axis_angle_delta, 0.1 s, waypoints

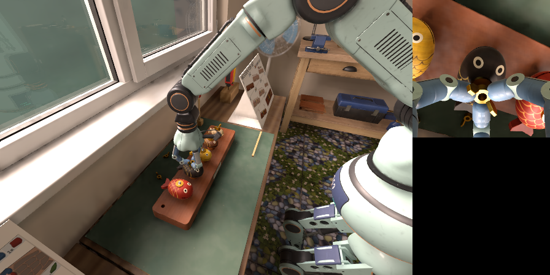R 523 121 114, -4 3 -100, 11 99 2, 11, tips 0 -14 132, 14 8 132, -9 6 132. Base. Camera 297 513 592, 31 -72 -63, -92 -39 -1

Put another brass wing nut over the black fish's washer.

position: 0.0 -0.1 -0.2; rotation: -0.01 -0.02 -1.00 25.5; gripper: 0.0; thumb: 0.0 0.5 -0.3; index: -0.8 -0.4 -0.5; middle: 0.5 -0.2 -0.3
base: 0.0 0.0 0.0
